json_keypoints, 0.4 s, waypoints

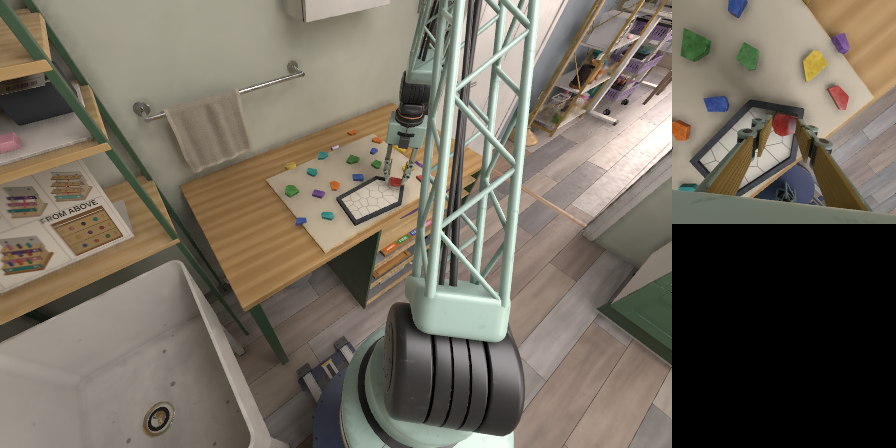R 555 -512 70, 0 0 -100, -78 -62 0, 47. Base. Camera 41 164 784, 50 -38 -77, -60 -80 0
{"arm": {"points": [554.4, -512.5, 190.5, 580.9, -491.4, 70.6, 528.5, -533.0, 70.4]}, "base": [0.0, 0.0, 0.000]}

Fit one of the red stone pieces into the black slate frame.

{"arm": {"points": [555.3, -512.0, 179.9, 576.2, -495.0, 60.0, 534.8, -528.4, 59.8]}, "base": [0.0, 0.1, 0.000]}
